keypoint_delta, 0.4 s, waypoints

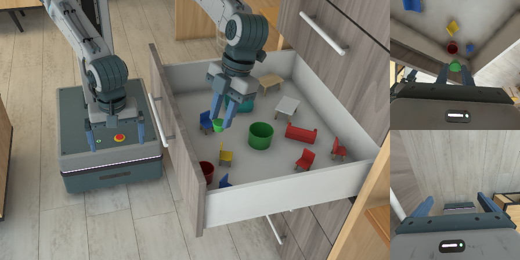R -176 700 721, 0 100 0, -96 0 -26, 110. L 76 585 688, -19 97 -17, 67 0 -74, 30. Camera 1448, 2 67 74, 100 -3 0

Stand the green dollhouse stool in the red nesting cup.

R500550500 L500550500498500503504500497
